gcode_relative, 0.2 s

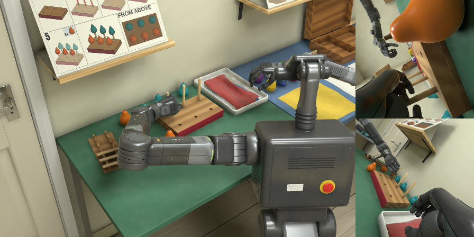R 542 55 127, 6 49 -87, 10 86 50, 26, tips 15 26 125, 21 67 126, 4 68 125, -12 68 122, -27 69 109. L 481 430 87, 95 2 -30, -2 100 -1, 13, tips 17 -27 106, 18 -67 108, 7 -44 74, -10 -41 66, -22 -40 59. Base. Camera -870 431 1083, 78 -2 -62, -3 -100 0

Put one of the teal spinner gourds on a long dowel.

T1 G91 G1 X0.0 Y0.0 Z0.0 A0.0 B0.0 C0.0 S26.9
T2 G91 G1 X-5.1 Y-1.2 Z1.4 A0.0 B0.0 C0.0 S12.6
